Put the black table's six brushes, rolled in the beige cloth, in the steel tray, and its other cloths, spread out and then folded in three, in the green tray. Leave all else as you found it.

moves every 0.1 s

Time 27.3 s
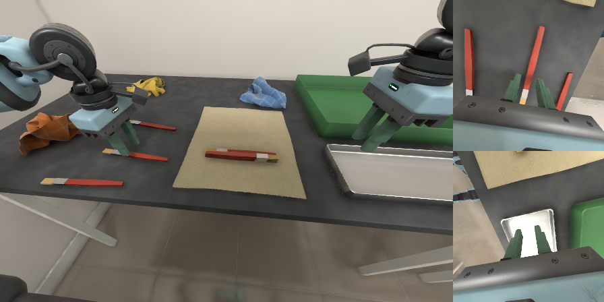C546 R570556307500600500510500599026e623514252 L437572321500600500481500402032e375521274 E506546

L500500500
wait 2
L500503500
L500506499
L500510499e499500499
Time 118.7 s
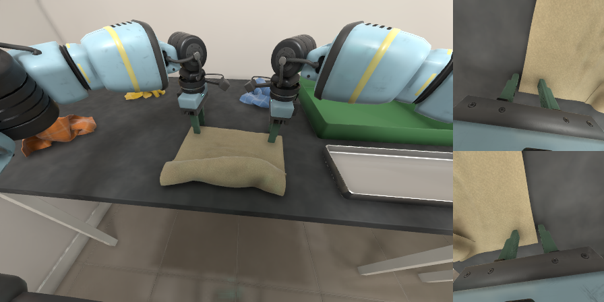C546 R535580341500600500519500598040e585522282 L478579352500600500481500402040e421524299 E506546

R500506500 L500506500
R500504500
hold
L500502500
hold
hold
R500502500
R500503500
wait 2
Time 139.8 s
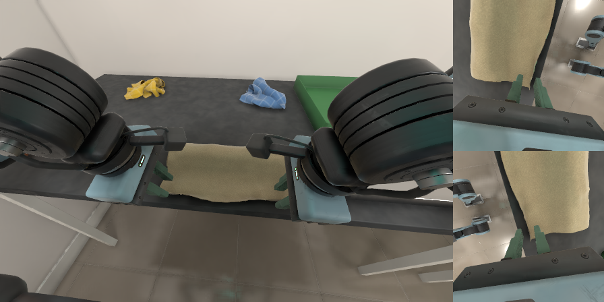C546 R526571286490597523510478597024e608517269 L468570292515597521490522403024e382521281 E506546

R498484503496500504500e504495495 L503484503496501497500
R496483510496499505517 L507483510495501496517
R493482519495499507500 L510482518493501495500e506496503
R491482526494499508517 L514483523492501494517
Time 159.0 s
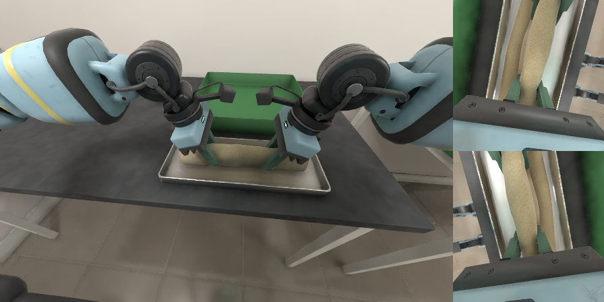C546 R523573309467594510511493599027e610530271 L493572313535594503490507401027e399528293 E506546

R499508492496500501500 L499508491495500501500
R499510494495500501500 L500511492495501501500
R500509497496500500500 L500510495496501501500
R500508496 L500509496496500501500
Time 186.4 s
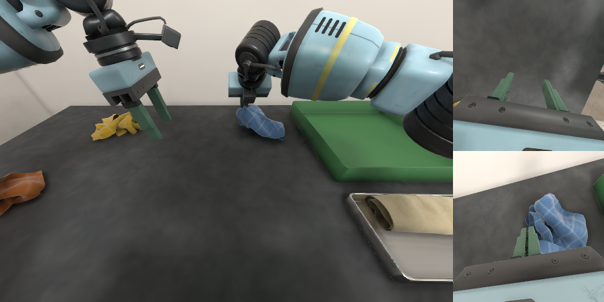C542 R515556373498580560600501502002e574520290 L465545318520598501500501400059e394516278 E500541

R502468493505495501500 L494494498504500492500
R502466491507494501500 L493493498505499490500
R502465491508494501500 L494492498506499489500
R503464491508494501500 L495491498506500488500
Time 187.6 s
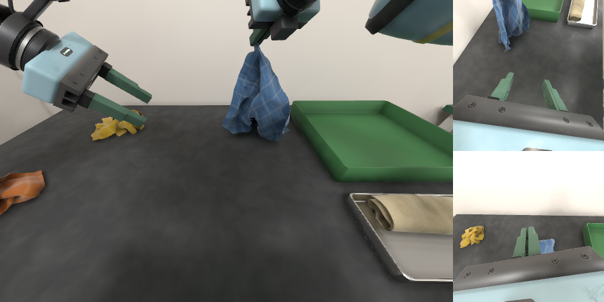C542 R516510360472553580595501532002e593508279 L462534318567570525514521403059e371528261 E500541

R497465488506491504500e508503498 L504489502501494486497
R497465488506491504500 L505489502501494484500
R496464487507490504500 L504488503501494484500
R496464487507490504500 L504489503501494484500
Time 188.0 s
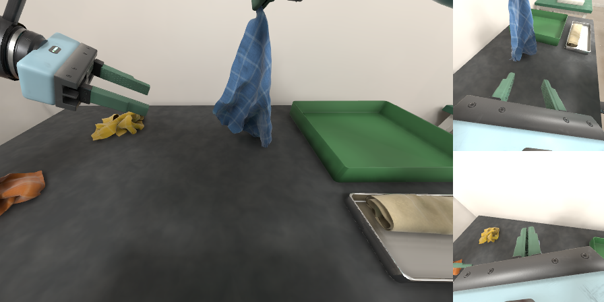C542 R514495355457543580589503546002e597508278 L464529319579552533528518406056e367532256 E500541

R497464487507490504500 L505489503501494484500
R497465487507490504500 L505489503501494484500
R497466487506490504500 L504489503501495484497
R497468488506491503500 L504489503501495485500
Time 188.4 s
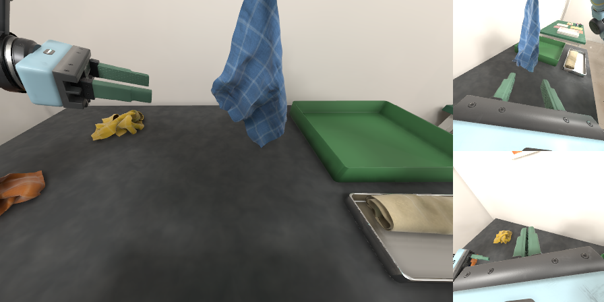C542 R513479349444532576581503559002e598506276 L466524320586531540539511409053e364536253 E500541

R497470489506492503500 L504490503500495486500
R497474489505492503500 L504491503500495487500
R497476490504493503500 L503492503501495489500
R497480492504495502500 L502493502501496491500
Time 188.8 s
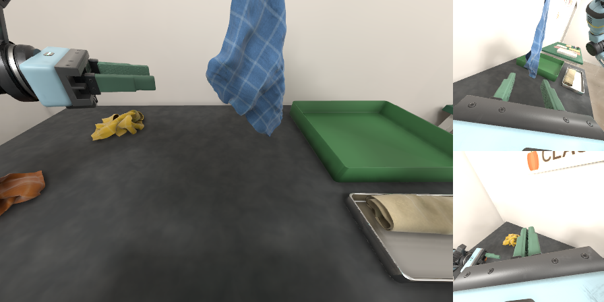C542 R512468344435524572574501567002e598505276 L467520321587515547547503412053e363538251 E500541

R498484494504496502500 L502495502501497492497
R499489496502496502500 L502497501500498495500
R500494498501498501500 L501498501500499497500
R500497499501499500500 L500498500
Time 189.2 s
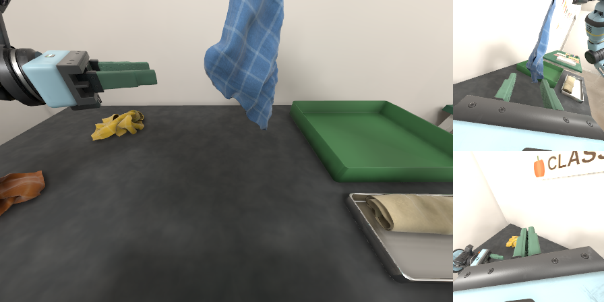C542 R512463343431521570571500570002e597505276 L468519322586509550550500413050e362538250 E500541

R499499499
Re501497498
hold
hold
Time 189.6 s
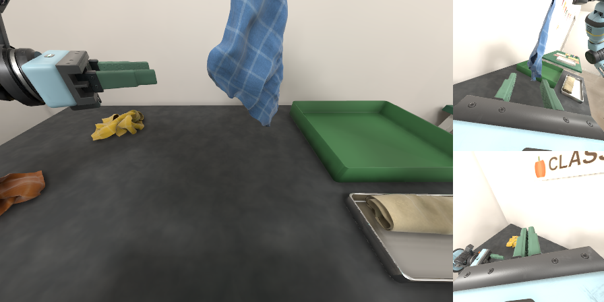C542 R511463343431521569571500571002e598504275 L468519322586509549550500413050e362538250 E500541

hold
E500499
E498485
E492458
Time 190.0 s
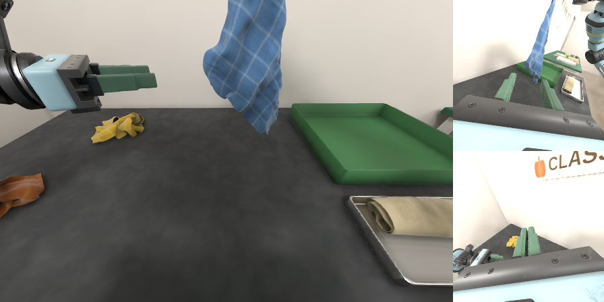C540 R511464343431521569570500571002e597505275 L467519321586509550550500413050e362539249 E500540

E486427
E482406
E482404
E485424
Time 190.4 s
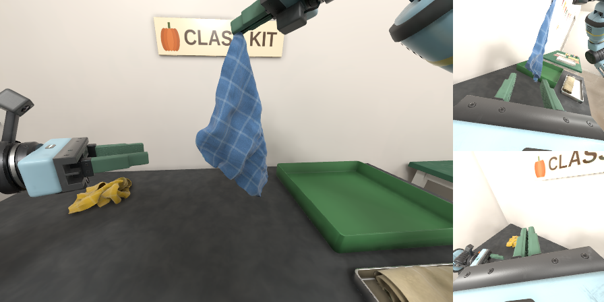C518 R502473341426521563565500576002e594513281 L460528317582509556557500418050e361547236 E496518

E491455
hold
hold
hold
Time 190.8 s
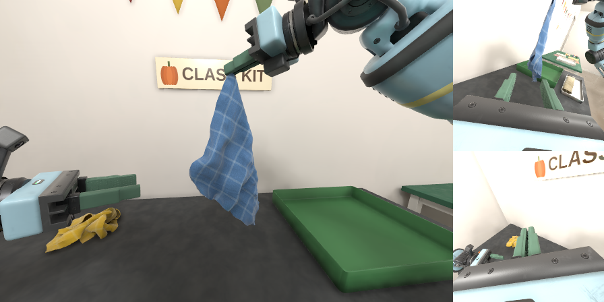C512 R499475341424521562563500578002e592516283 L458530316581509558559500419050e361550233 E494512

hold
hold
hold
hold
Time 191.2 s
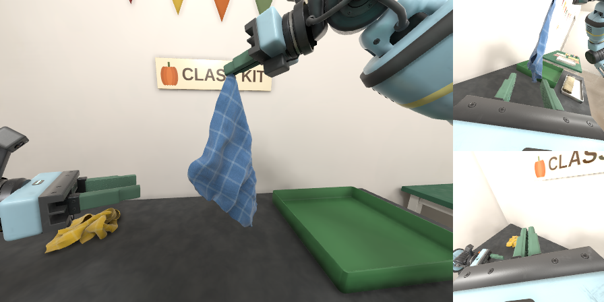C512 R499475341424521562563500578002e592516283 L458530316581509558559500419050e361550233 E494512

hold
hold
hold
hold
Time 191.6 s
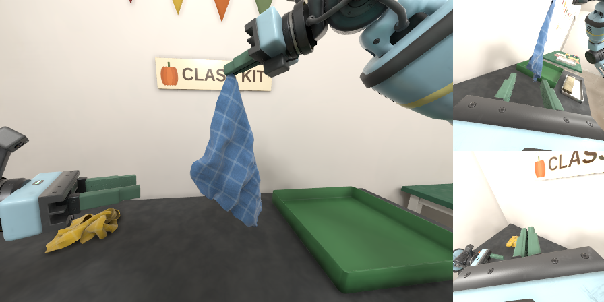C512 R499475341424521562563500578002e592516283 L458530316581509558559500419050e361550233 E494512

hold
hold
hold
hold
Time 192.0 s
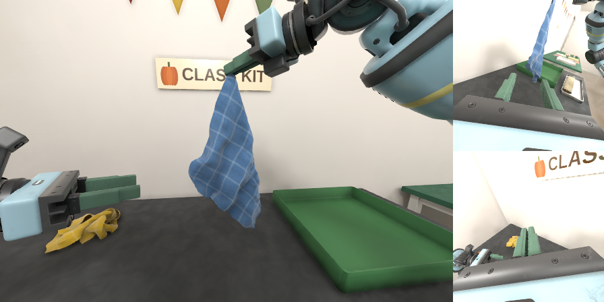C512 R499475341424521562563500578002e592516283 L458530316581509558559500419050e361550233 E494512

hold
hold
hold
hold
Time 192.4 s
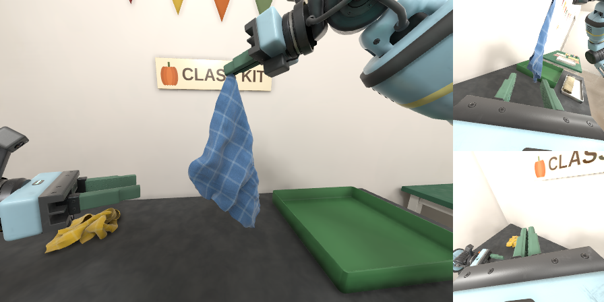C512 R499475341424521562563500578002e592516283 L458530316581509558559500419050e361550233 E494512

hold
hold
hold
hold
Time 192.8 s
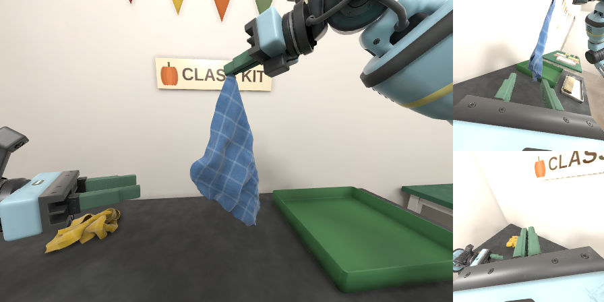C512 R499475341424521562563500578002e592516283 L458530316581509558559500419050e361550233 E494512

hold
hold
hold
hold
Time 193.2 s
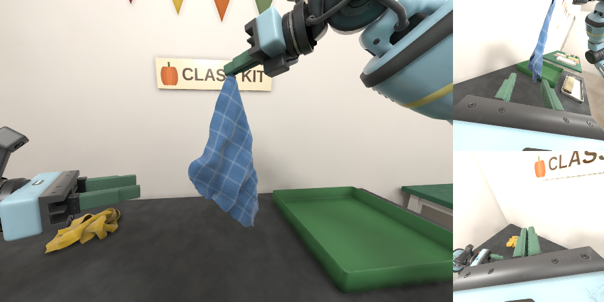C512 R499475341424521562563500578002e592516283 L458530316581509558559500419050e361550233 E494512

hold
hold
hold
hold
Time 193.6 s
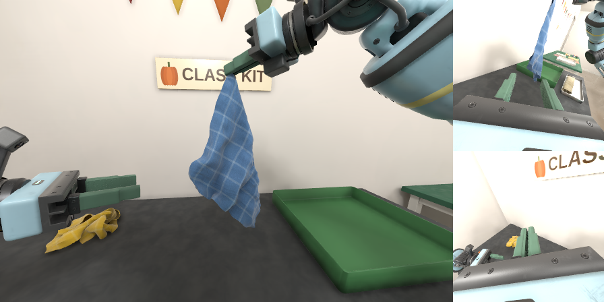C512 R499475341424521562563500578002e592516283 L458530316581509558559500419050e361550233 E494512

hold
hold
hold
hold
R500500499500499500500 L501501500
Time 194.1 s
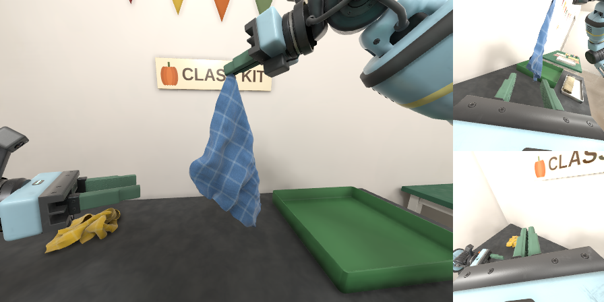C512 R499475341424521561563500578002e592516283 L458530316581509558559500419050e361550233 E494512

R500500499500498500500 L501501500500501499500
R501500499500497500500 L503501500500503499500
R501501498500496500500 L504502500500503499497
R501501497500494500500 L505503499500504499500
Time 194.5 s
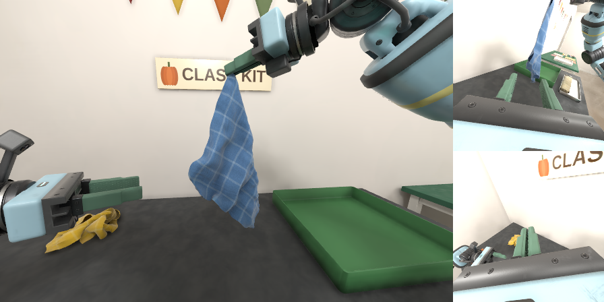C512 R500475340421521557559500581002e593517284 L460531315583508555555499417047e361551234 E494512

R500501496500492500500 L506503499501505499500
R500502495500491500500 L507505499501506499500
R500502494500490500500 L508505498500507498500
R501502494500489500500 L510505498500508498500
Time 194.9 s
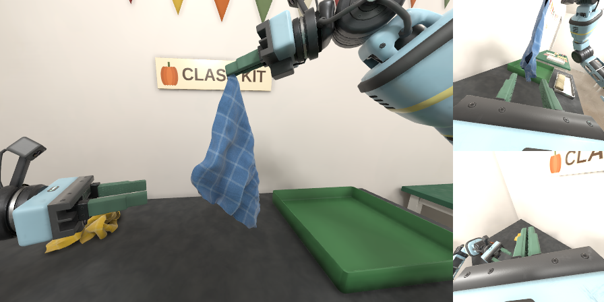C512 R500476338414521546547500588002e592520286 L463533315588506547547499412047e363555237 E494512

R501502493500488500500 L510505498500508498500e505511510
R502502493500487500500 L510506498500508497500e506512510
R502502493500486501500 L510506498501509497500
R501503492500486500500 L511506497501510497500
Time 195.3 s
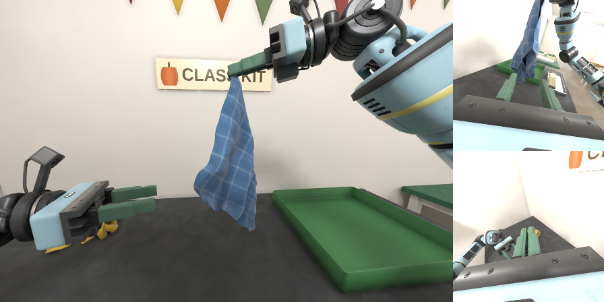C512 R501477335406521528528500596002e591524288 L468536314594501534535498406047e366562242 E494512

R501503492500485500500 L511507498501509497497
R502502492500485500500 L511506498501509497500
R503502491500485500500 L512507497500510498500
R503503491500485500500 L512507497500511498500
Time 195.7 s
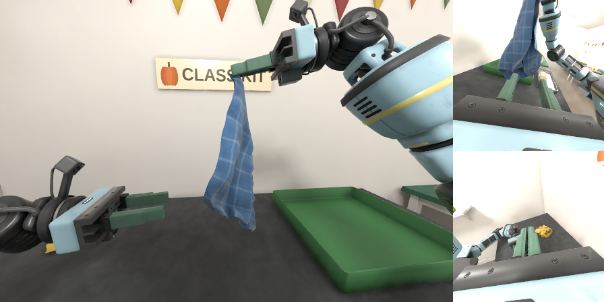C512 R502478332402521506506500600002e587526290 L473539312598498520520498402044e370569248 E494512

R503503492500485500500 L512507497501510497500
R503502492500485500500 L511507497501510497500
R503502491500486500500 L511506497500510497500
R504502492500486500500 L511506498500509497500
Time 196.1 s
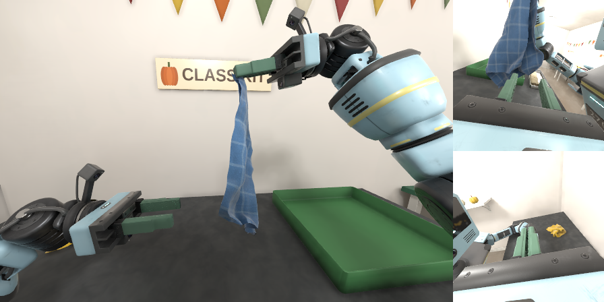C512 R503479328403521484484500599002e581526292 L478541311600493505505498400044e377576254 E494512

R504502492500486500500 L510506497501509498497
R503503493500487500500 L510507497500509498497
R498499504500505500500 L499501501500500500500
hold
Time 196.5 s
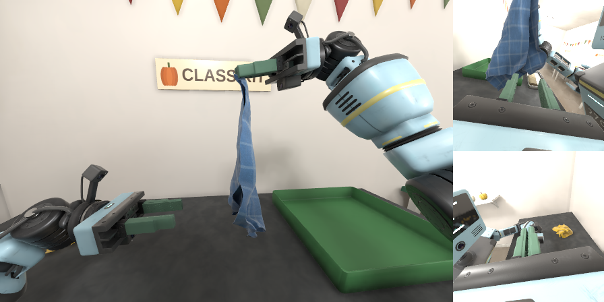C512 R504479327404520480479500598002e577525292 L478541311600492503503499400041e378577256 E494512

R499499503
hold
hold
L499500501
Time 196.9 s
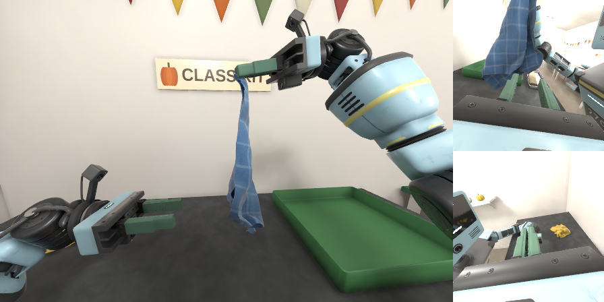C512 R504479327404520481480500598002e578525292 L478541311600492503503499400041e378577256 E494512

Le497494499
hold
L500500500
hold
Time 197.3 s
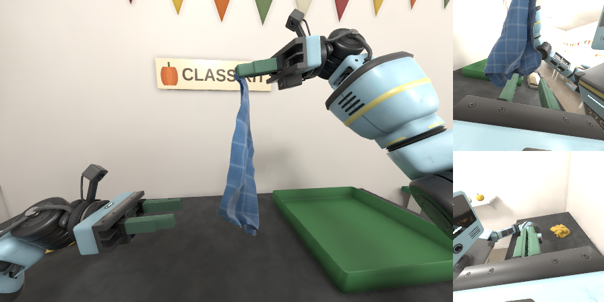C512 R504479327404520481480500598002e579525292 L478541311600492503503498400041e377576255 E494512

hold
hold
hold
hold
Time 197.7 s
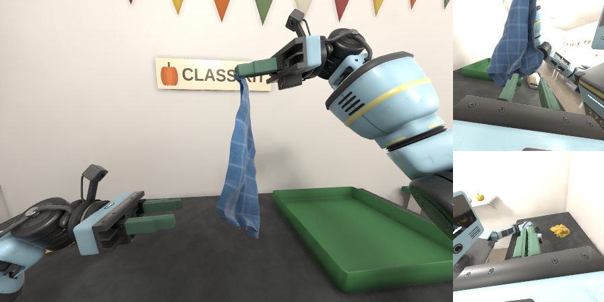C512 R504479327404520481480500598002e579525292 L478541311600492503503498400041e377576255 E494512

hold
hold
hold
hold
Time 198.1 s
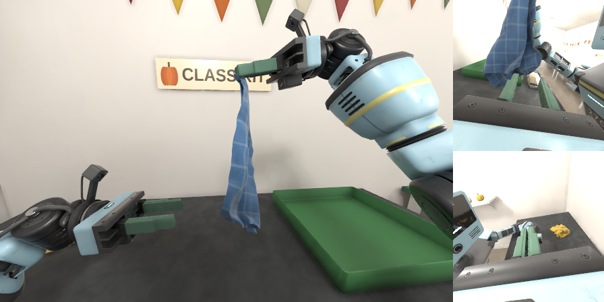C512 R504479327404520481480500598002e579525292 L478541311600492503503498400041e377576255 E494512

hold
hold
hold
hold
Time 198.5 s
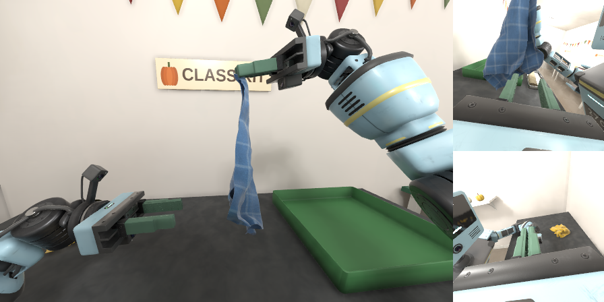C512 R504480328404520481480500598002e579525292 L478541311600492503503498400041e377576255 E494512

hold
hold
hold
hold
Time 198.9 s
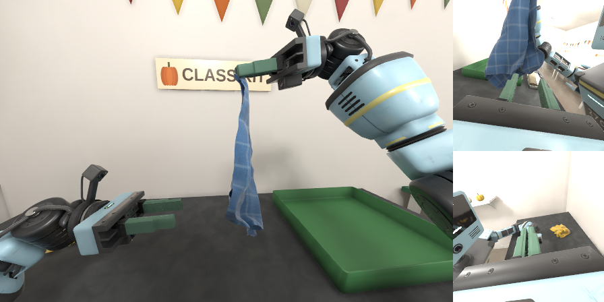C512 R504480328404520481480500598002e579525292 L478541311600492503503498400041e377576255 E494512

hold
hold
hold
hold
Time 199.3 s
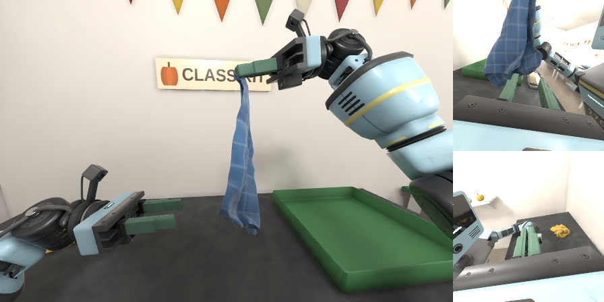C512 R504480328404520481480500598002e579525292 L478541311600492503503498400041e377576255 E494512

hold
hold
hold
hold
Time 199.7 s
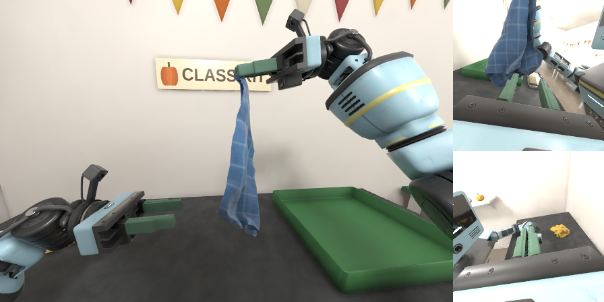C512 R504480328404520481480500598002e579525292 L478541311600492503503498400041e377576255 E494512

hold
hold
hold
hold
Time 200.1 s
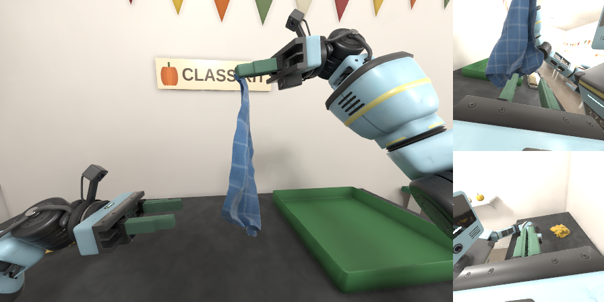C512 R504480328404520481480500598002e579525292 L478541311600492503503498400041e377576255 E494512

hold
hold
hold
hold
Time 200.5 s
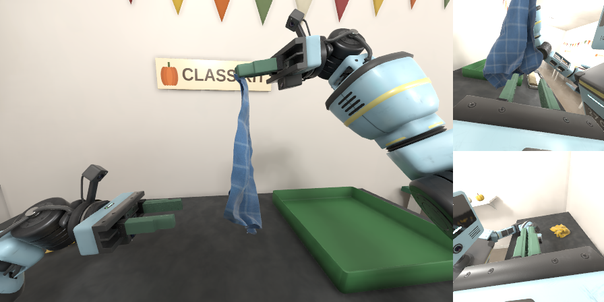C512 R504480328404520481480500598002e579525292 L478541311600492503503498400041e377576255 E494512

Le496492499
Le493483498
Le491477497
Le492476497
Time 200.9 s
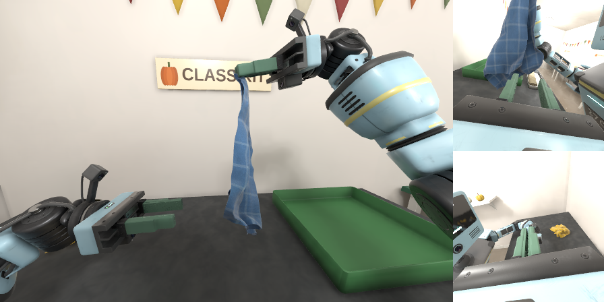C512 R504479327404520481480500598002e579525292 L478541311600492503503498400041e375569254 E494512

L500500500e493477497
Le495477498
Le496478498
Le497479498
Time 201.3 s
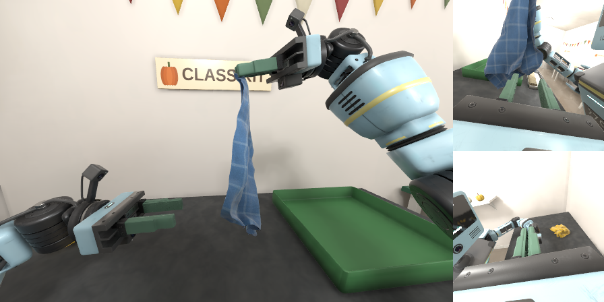C512 R504479327404520481480500598002e579525292 L478541311600492503503498400041e372559253 E494512

Le498479498
Le498478497
Le499478498
Le500477498
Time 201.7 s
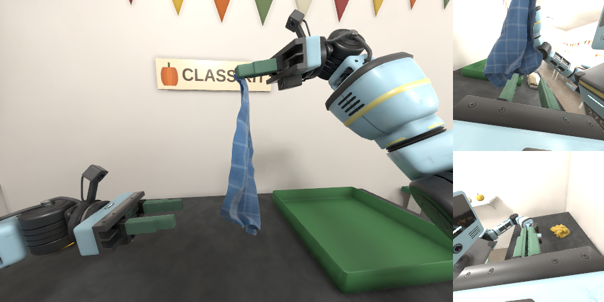C512 R504480328404520481480500598002e579525292 L478541311600492503503498400041e372550252 E494512

Le501479499
Le502478499
Re500501500 Le503478499
L501499499e504476498
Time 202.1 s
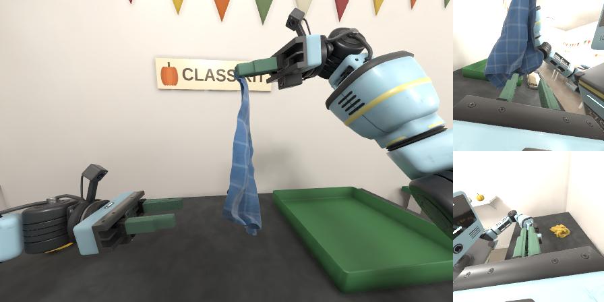C512 R504479327404520481480500598002e579525292 L478541311600492503503498400041e372540251 E494512

L500501500500500501500e504481499
Le503489500
L500500500
hold
